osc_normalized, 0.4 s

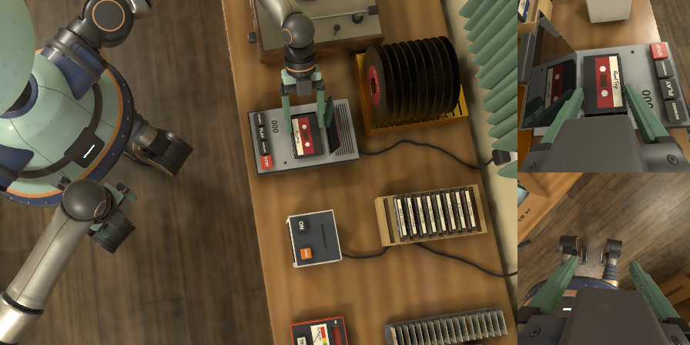R 295 -68 170, 0 0 -100, 0 -100 0, 80. L 481 341 69, 47 -46 -75, -71 -71 -1, 63. Camera 604 -7 1331, -11 15 -98, 81 59 0

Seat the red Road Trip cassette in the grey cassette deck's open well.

[0.000, 0.000, 0.000, 0.000, 0.000, 0.000, -1.00, -0.004, 0.001, -0.023, 0.000, 0.000, 0.000, -0.32]
